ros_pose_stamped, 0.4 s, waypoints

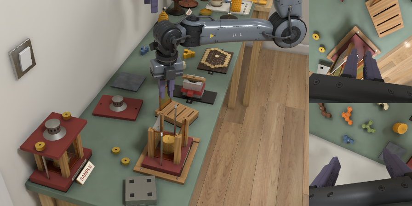R 218 -326 266, 0 0 -100, 0 100 0, 94. L 326 208 186, 1 1 -100, -100 3 -1, 18. Base. Camera 639 1112 869, -23 -76 -60, -96 29 0
right_pose: {position: {x: 0.2178, y: -0.3257, z: 0.2665}, orientation: {x: 0.000, y: -1.000, z: 0.000, w: 0.000}}
right_gripper: {position: 0.0940}
left_pose: {position: {x: 0.3258, y: 0.2078, z: 0.1861}, orientation: {x: -0.697, y: 0.717, z: -0.001, w: 0.005}}
left_gripper: {position: 0.0180}
base: {forward: 0.0000, left: 0.0000, turn_left: 0.000}

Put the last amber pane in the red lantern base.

right_pose: {position: {x: 0.2179, y: -0.3258, z: 0.2666}, orientation: {x: 0.000, y: -1.000, z: 0.000, w: 0.000}}
left_pose: {position: {x: 0.2926, y: 0.1118, z: 0.1626}, orientation: {x: -0.417, y: 0.909, z: -0.003, w: 0.001}}
